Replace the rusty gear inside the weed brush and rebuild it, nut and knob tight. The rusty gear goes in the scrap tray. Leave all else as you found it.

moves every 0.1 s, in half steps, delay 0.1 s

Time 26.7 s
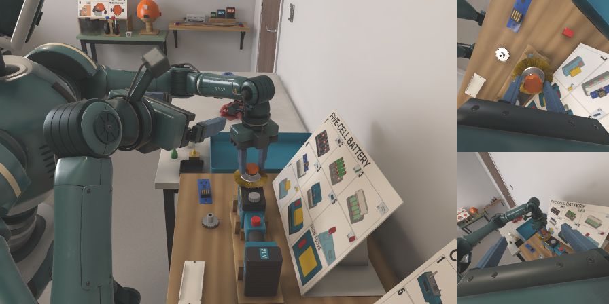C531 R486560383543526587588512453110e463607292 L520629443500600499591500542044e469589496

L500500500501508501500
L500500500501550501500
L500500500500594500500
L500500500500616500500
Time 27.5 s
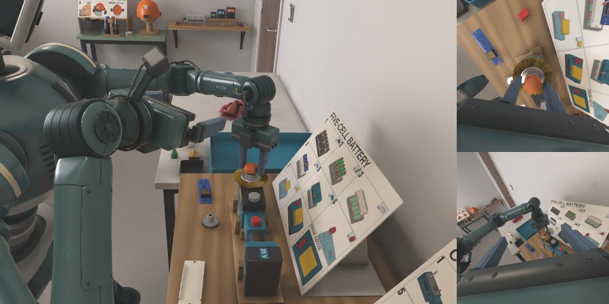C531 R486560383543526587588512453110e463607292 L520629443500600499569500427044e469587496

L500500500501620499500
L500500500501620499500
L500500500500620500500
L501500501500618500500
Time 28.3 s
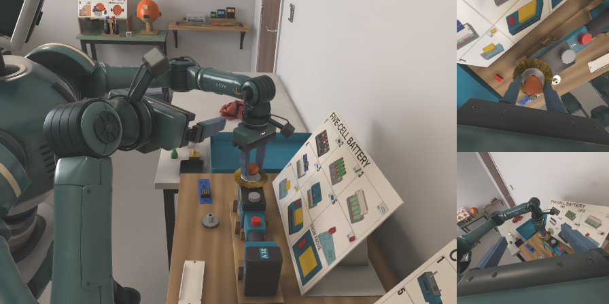C531 R486560383543526587588512453110e463607292 L520629443500600500414500448044e469584497

L499500501500620500500
L500500500500620500500
L501500499500620500500
L501500499500620500500
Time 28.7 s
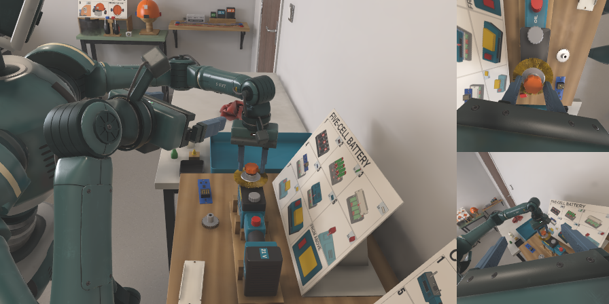C531 R486560383543526587588512453110e463607292 L520629443500600500406500534044e469583497

L499500499500620500500
L499500499500618500500
L500500500500610500460
L500500500500570500460
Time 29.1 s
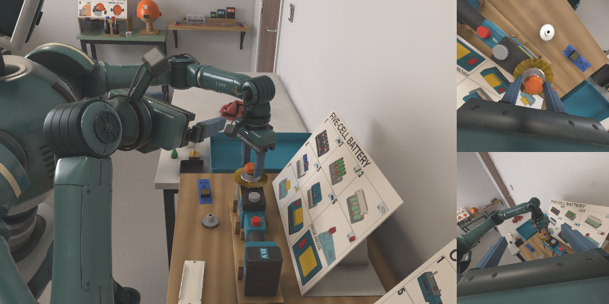C531 R486560383543526587588512453110e463607292 L520629443500600500465500594044e469582497

L500500500500526500460
L500500500500504500464
L501500499500492500500
L501500499499450499500
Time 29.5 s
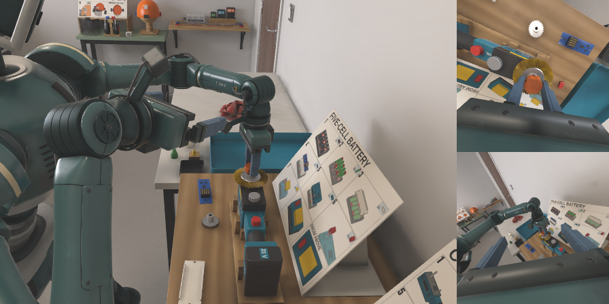C531 R486560383543526587588512453110e463607292 L520629443500600500474500597034e469582497

L501500499499406499500
L501500499500384500500
L501500499499380499500e500500500
L501500499499380499500
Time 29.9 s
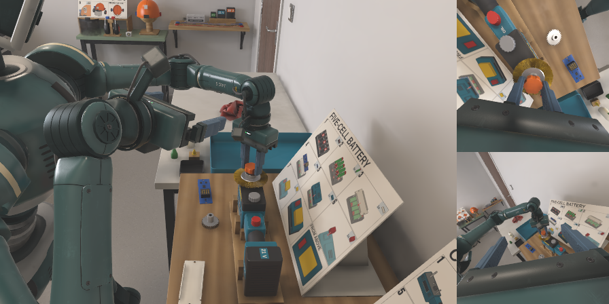C531 R486560383542526587588512453110e463607292 L520629444500600500414500550034e469582497

L501498499500380500500
L501498499499380499500
L501498499499380499500
L501498499500380500500
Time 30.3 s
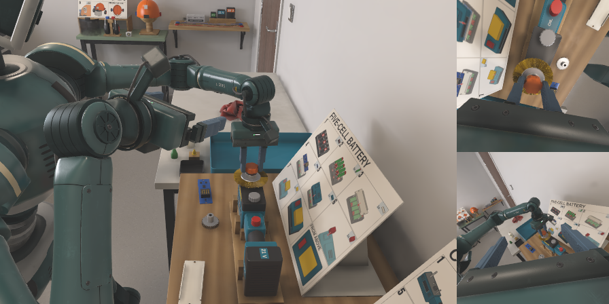C531 R486560383543526587588512453110e463607292 L520629443500600500407500465034e469583497

L501498499500380500500
L501498499499380499500
L501498499500380500500
L501498499500380500500
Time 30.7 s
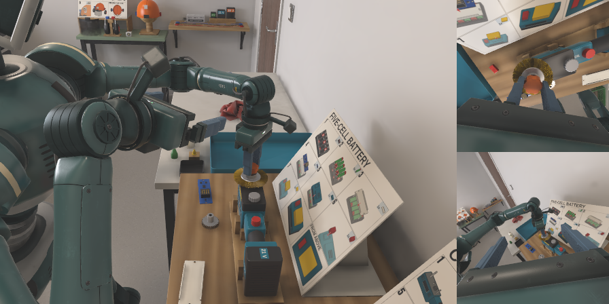C531 R486560383543526587588512453110e463607292 L520629443500600500469500405034e469585497

L501498499499380499500
L501498499500380500500
L501498499500380500500
L501498499500380500500
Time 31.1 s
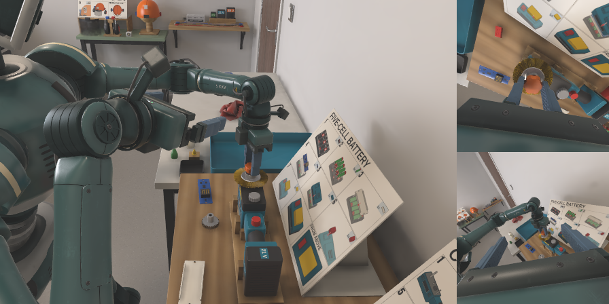C531 R486560383543526587588512453110e463607292 L520629443500600500554500416034e469586496

L501498499500380500500
L500500500500382500500e500502500
L500498500500380500500
L500496500500380500500
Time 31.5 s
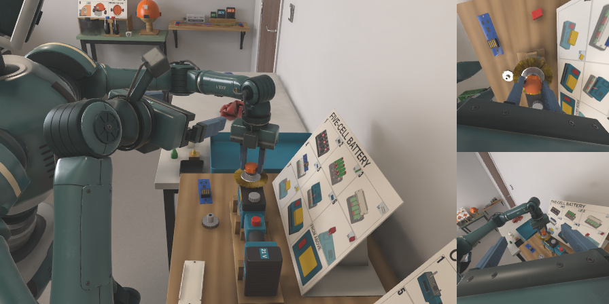C531 R486560383543526587588512453110e463607292 L520628443500600500599500489034e469587496

L500496500500388500500
L500498500500430500500
L500500500500476500500
L500500500500496500500
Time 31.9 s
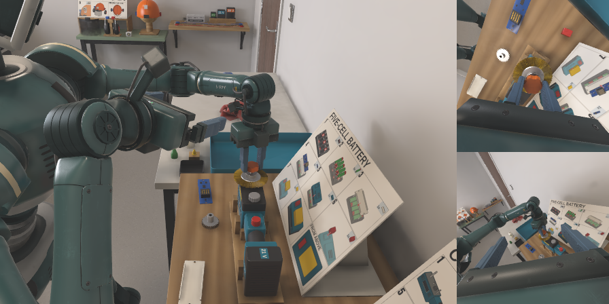C531 R486560383543526587588512453110e463607292 L520628443500600500591500541034e469588496

hold
hold
L499486513500506500500
L496476533500514500500
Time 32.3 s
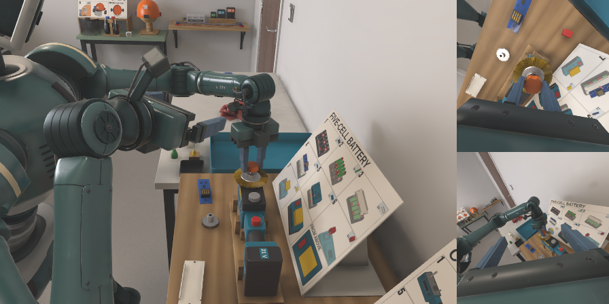C531 R486560383543526587588512453110e463607292 L520627444500600500591500540034e469588497

L493490565500522500500
L490516596500528500500
L488540613500532500500
L488552616500534500500
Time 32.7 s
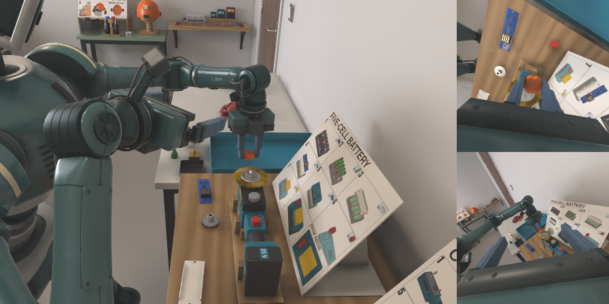C531 R486560383542526587588512453110e463607292 L518629463500600499598500522034e460588508

L486558615500536500500
L488562613500534500500
L489564612500534500500
L489564612500534500500
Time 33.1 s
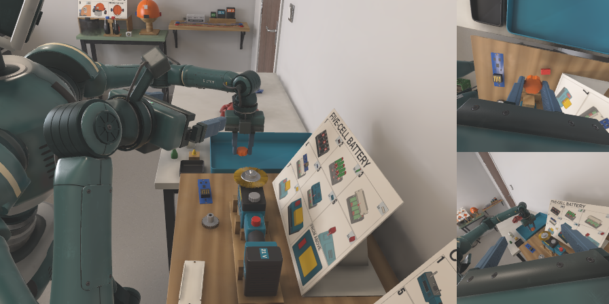C531 R486560383542526587588512453110e463607292 L515642488500600499600500496034e447590518

L488562613500536500500
L488562613501536499500
L489564612501534499500
L489564612501534499500
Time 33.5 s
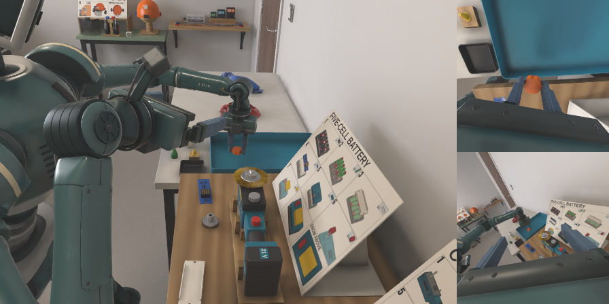C531 R486560383543526587588512453110e463607292 L512656512500600499595500470034e438592523

L488564611500534500500
L489564606500534500500
L491566581500532497500
L497564552500526497500
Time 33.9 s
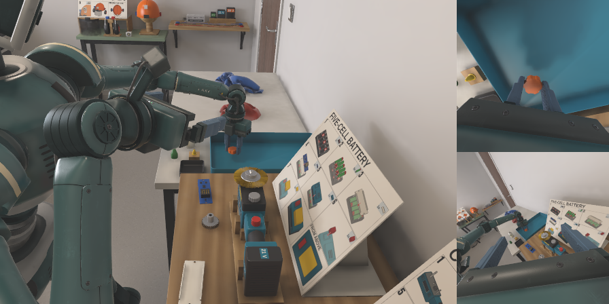C531 R486560383543526587588512453110e463607292 L509670534500600499585500448034e438595522

L499552524501516499500
L501534504
L501516499
hold
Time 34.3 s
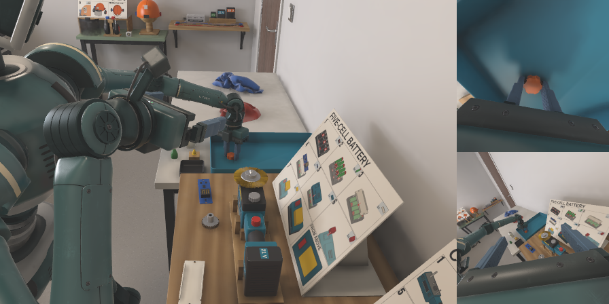C531 R486559383543526587588512453110e463607292 L508677538500600500581500442034e440598520

hold
L501508499500500500510
hold
hold
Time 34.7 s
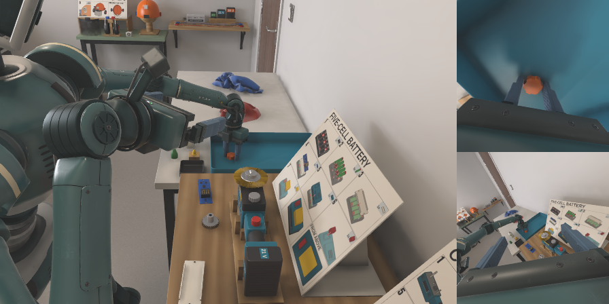C531 R486560383543526587588512453110e463607292 L509678537500600500581500442044e440599520

hold
L501498499
L500478500499502499500
L500452497500504497540
L504428482500514492540
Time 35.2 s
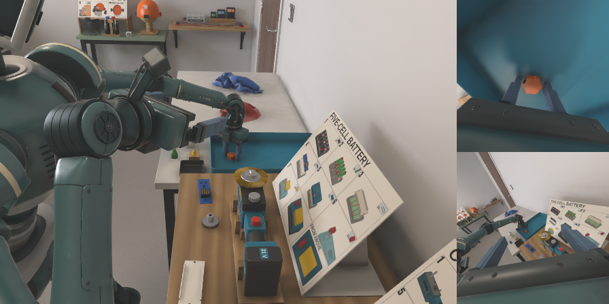C531 R486560383543526587588512453110e463607292 L509674537501600500581499441044e438596522

L506418462498526487540
L510424432500532483540e462462525
L511434405501532482540
L512442392501532482535
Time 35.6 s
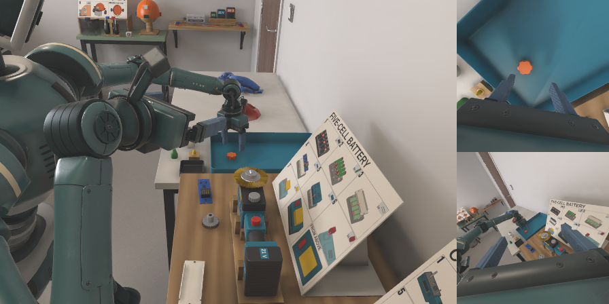C531 R486560383543526587588512453110e463607292 L511658526511599499568492427080e430589527

L512442392501532482500
L512442392504532482500
L512442392505532480500
L514442391507532482500
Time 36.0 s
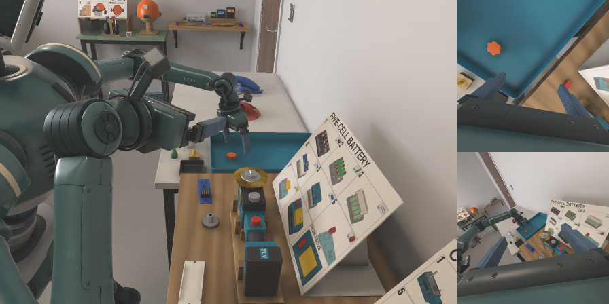C531 R486560383543526587588512453110e463607292 L514646503524597498547486413110e430587527

L512442392507532482500
L512444392508532480500
L514446391510530481500
L514452388510530481500e552500475
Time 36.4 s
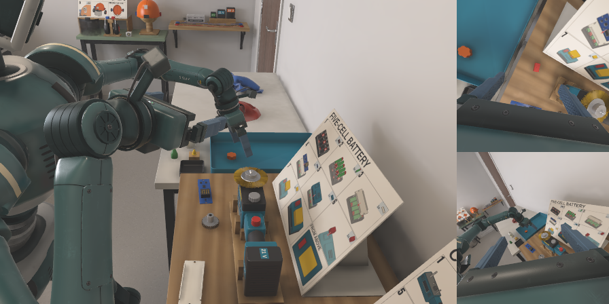C531 R486560383543526587588512453110e463607292 L517633479537593496523487403110e437588524

L514460385511530480500e559500468
L512468387512528479500e564504459
L514474391512526481500
L510482412511522486500
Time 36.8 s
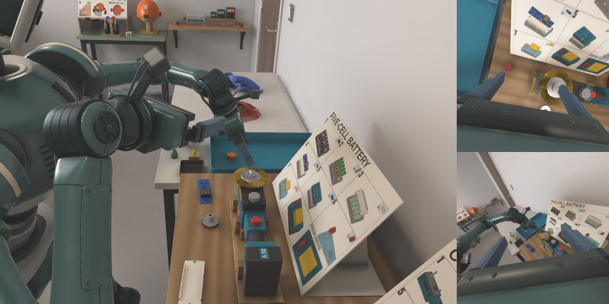C531 R486560383543526587588512453110e463607292 L520625455550587495500495400110e451588516

L506488436507516490500
L504494467503508494500
L501498490
hold
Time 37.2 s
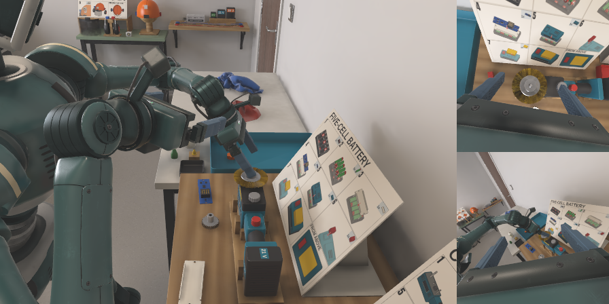C531 R486560383543526587588512453110e463607292 L522623443555584494490500401110e456589511

hold
hold
L501520501
L501540501
L501544501
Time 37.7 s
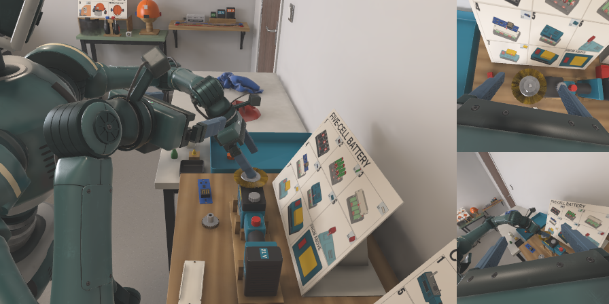C531 R486560383543526587588512453110e463607292 L522626443555584494490500400110e456591511

L503536500
L501530499
L499522499
L499512499
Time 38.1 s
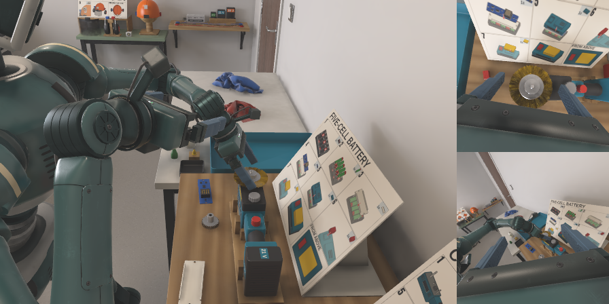C531 R486560383543526587588512453110e463607292 L522633443554584494490500400110e455594511

L500504500
hold
L500500500500500500460
L500500500500500500460
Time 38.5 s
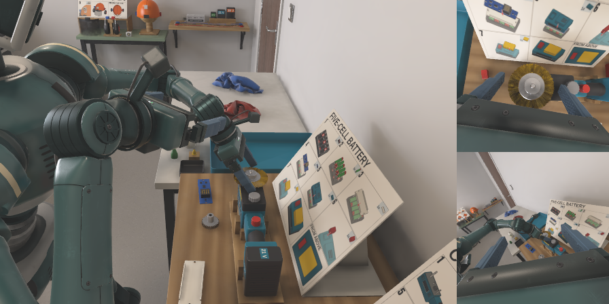C531 R486560383543526587588512453110e463607292 L522634443555584494490500401109e455594511

L500500500500500500460
L500500500500500500460
L500500500500500500460
L500500500500500500490
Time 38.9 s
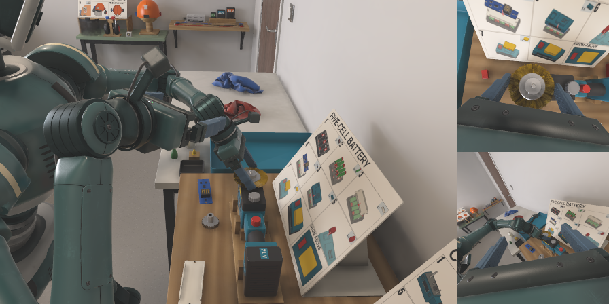C531 R486560383543526587588512453110e463607292 L522634443555584494490500400087e455594511

L500500500500500500490
L500500500500500500490
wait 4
L500476500
L500454503
L503450520500494500500
L506468542500490503500
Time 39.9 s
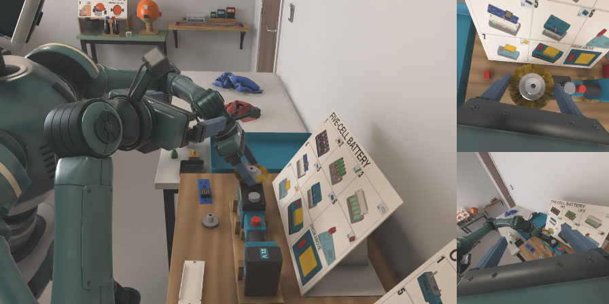C531 R486560383543526587588512453110e463607292 L522628444555584494490499400087e455591512

L515494576500484503500e469484529
L520518600500482503500e455488537
L521540610500480503500
L519554610499478501500
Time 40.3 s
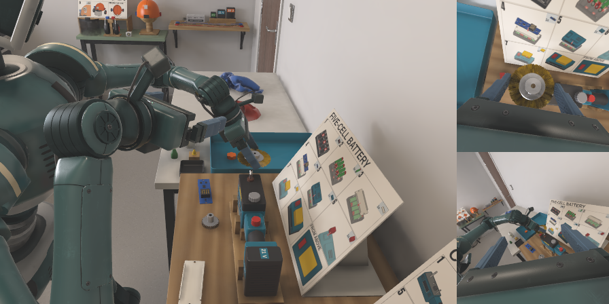C531 R486560383543526587588512453110e463607292 L525628461553585501502500400087e447589519

L520560609500478500500
L520560609501480501500
L520562606501480501500
L520562606500478500500
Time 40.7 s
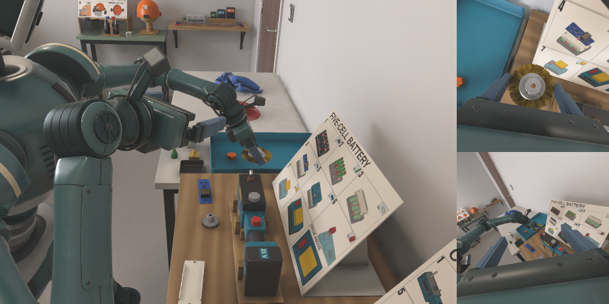C531 R486560383543526587588512453110e463607292 L529641485551585509518500402087e439591523

L520562606501478499500
L520560609501480499500e492504503
L520560606500480497500
L520560606500480497500
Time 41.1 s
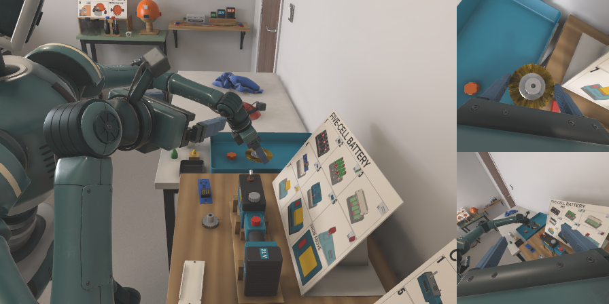C531 R486560383543526587588512453110e463607292 L533655509549585518533500406087e437593523

L520564603501480499500
L520564597501480499500
L515562570500482497500
L511556544501486496500
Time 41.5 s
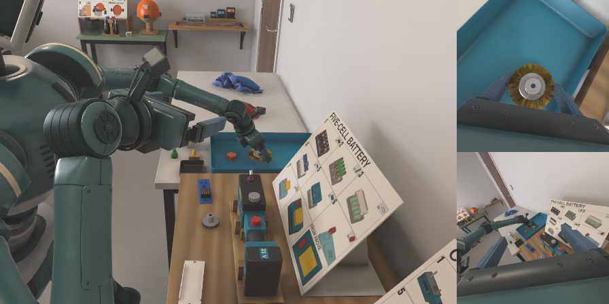C531 R486560383543526587588512453110e463607292 L536669531547585525547500412087e440599520

L506544520503490497500
L501530504
L500516497
hold
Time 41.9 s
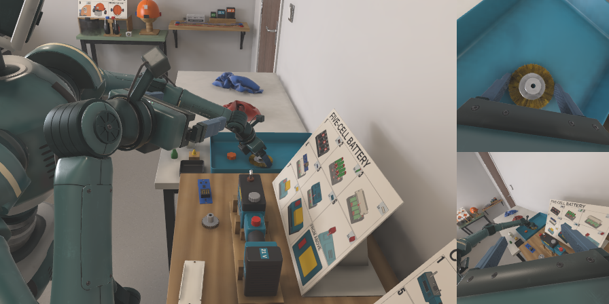C531 R486560383543526587588512453110e463607292 L537676535547583529552501414087e442602517

hold
L500510497496500501523
hold
hold
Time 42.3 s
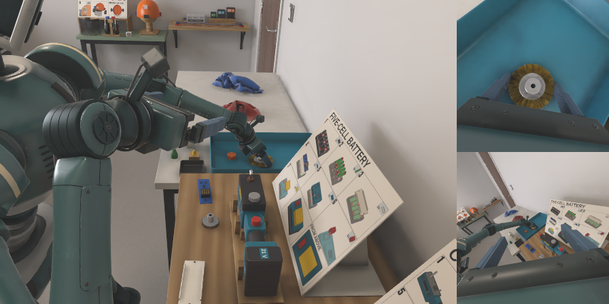C531 R486560383543526587588512453110e463607292 L538676534547583529552501414091e443602517

hold
hold
hold
L494506503
